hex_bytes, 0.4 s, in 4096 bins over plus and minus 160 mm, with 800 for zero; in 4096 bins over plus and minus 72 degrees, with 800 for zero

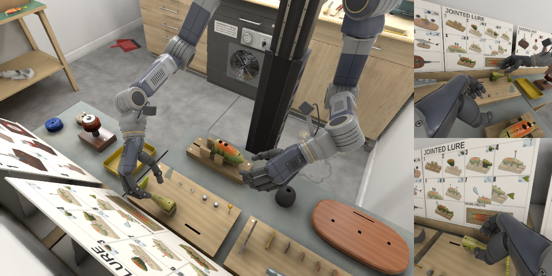R -135 588 347, 56 74 -37, -55 0 -84, 36, tips 15 21 124, 21 72 125, 4 72 125, -12 73 122, -27 75 109. L 126 549 389, -61 68 41, 56 0 83, 46, tips 15 -16 125, 21 -78 126, 4 -77 126, -12 -77 122, -28 -80 109. Base. Camera 1569, 1 75 66, 100 -2 0

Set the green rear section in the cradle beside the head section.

800800800800800800A038008008008008008008008008008008008008008008007E27AB7A080780580083E800800800800800800800800800800800800800800800800800800
